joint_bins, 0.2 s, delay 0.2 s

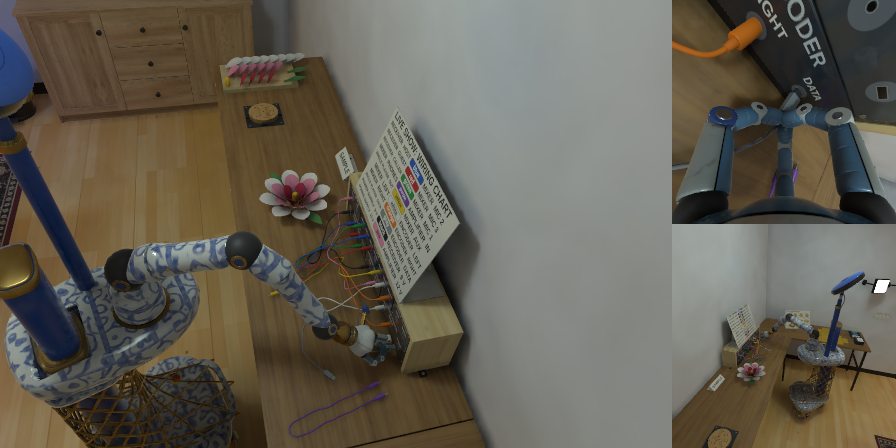R joints 33 64 -11 81 128 22 -71, 646 -420 47, 69 -30 -65, -4 -92 38, 0, tips 0 -10 134, 4 2 132, -8 6 134. Torso joints 590. Base. Camera 66 -951 1430, 38 56 -74, 86 -51 5

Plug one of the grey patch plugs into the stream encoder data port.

128 129 129 126 127 127 129 0 128 128 128 129 128 129 127 129 129 128 128 128 128
